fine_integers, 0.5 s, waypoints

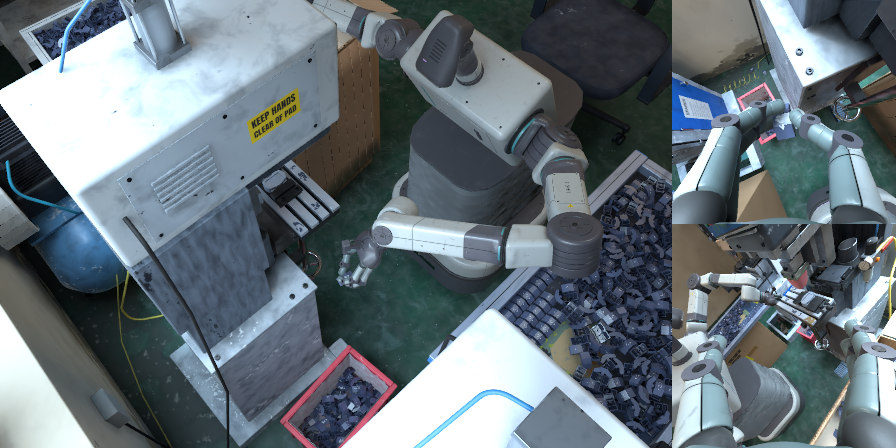R 505 -391 1103, 37 80 -47, 69 -58 -44, 126, tips 0 -75 146, 12 74 147, -12 74 147. L 695 95 740, 55 -18 -81, -44 -89 -11, 9, tips 0 14 144, 12 -7 144, -12 -17 147. Camera 1105 577 2100, -31 -39 -87, -75 67 -3
50484,-39140,110321,-20873,-6669,-8878,12610,0,-7490,14558,1151,7366,14673,-1151,7366,14673,69468,9479,73997,28662,-7231,9450,886,0,1419,14446,1151,-684,14404,-1152,-1671,14736

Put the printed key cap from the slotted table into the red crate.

50476,-39139,110312,-20871,-6667,-8863,12610,0,-7487,14560,1151,7360,14675,-1152,7360,14675,70031,11478,54184,30996,319,10491,0,0,670,14168,1151,-763,14411,-1151,-286,14239
